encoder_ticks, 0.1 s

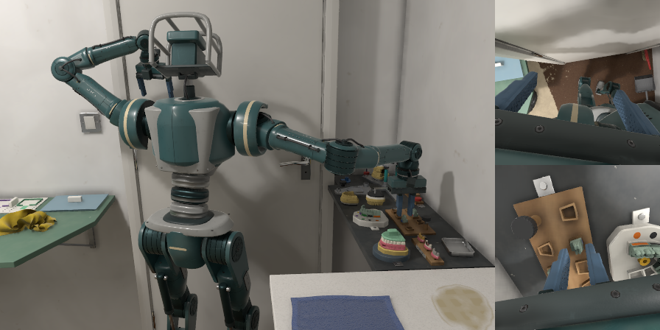R joints 107 118 -110 82 -97 84 -54, 164 -695 49, 0 0 -100, -34 94 0, 24. L joints 14 126 56 130 148 -100 61, 193 221 423, 31 6 -95, -3 -100 -7, 110. Torso joints 470. Base. Camera -1253 -658 632, 90 33 -29, 33 -94 -3
3263,3393,797,2986,942,3002,1435,24,2211,3482,2688,3522,3733,914,2738,110,470,0,0,2048

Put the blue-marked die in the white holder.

3264,3392,784,2983,944,2989,1435,24,2211,3482,2688,3522,3733,914,2738,110,470,0,0,2048
